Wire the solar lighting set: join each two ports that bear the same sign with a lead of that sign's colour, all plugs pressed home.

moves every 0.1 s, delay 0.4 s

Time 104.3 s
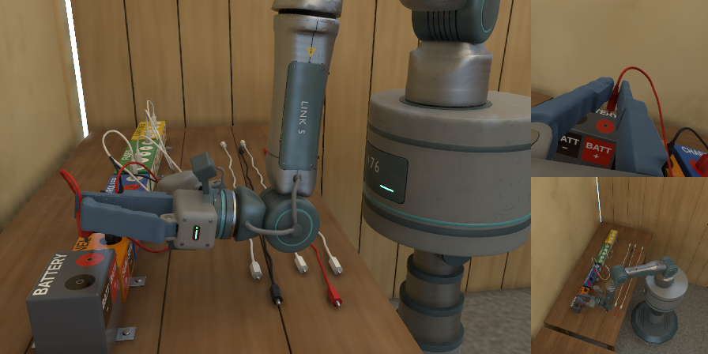C519 R444557377404484476476502597011e523477410

R501509502500500499500
R502512502
R502514503501500497500
R502516503
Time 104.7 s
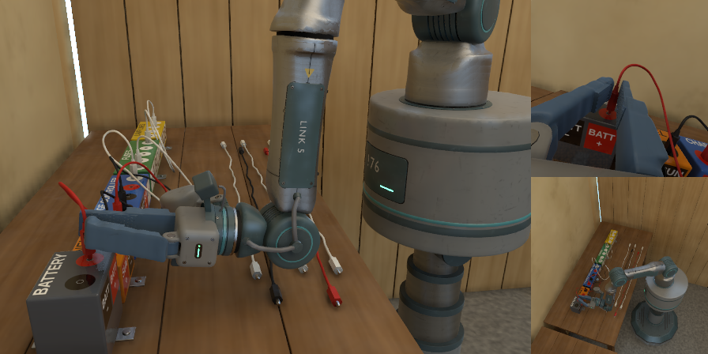C519 R444563377404484476476502597011e522482409

R501514503
R501512503502500497500
hold
hold
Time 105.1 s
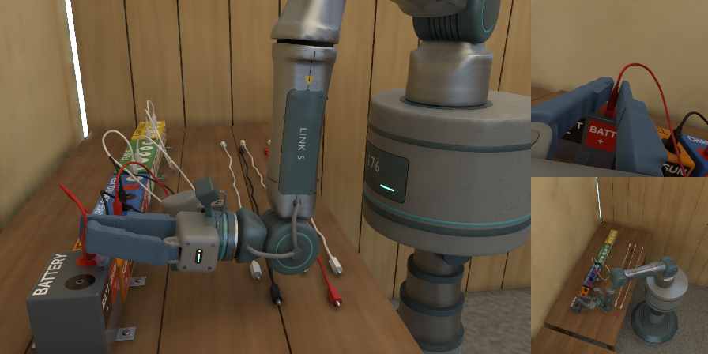C519 R444564377404483477476503597011e522484408

R501508502501500498500
R500504502501500499510
R500504502501500500509
hold
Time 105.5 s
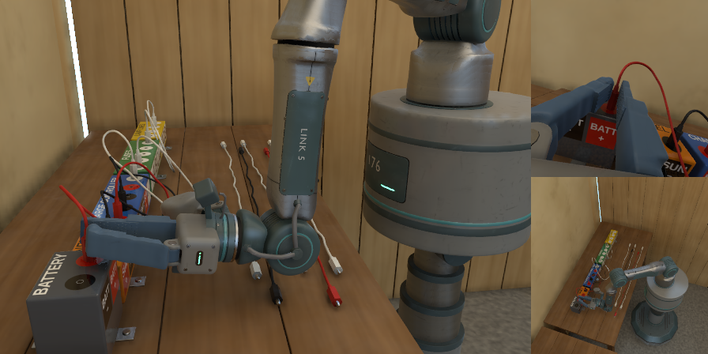C519 R444565377404484476476502597011e521485408

hold
R503497502500500499500
R513497505500500496500
R523497508501501492497
R527497510499507488500
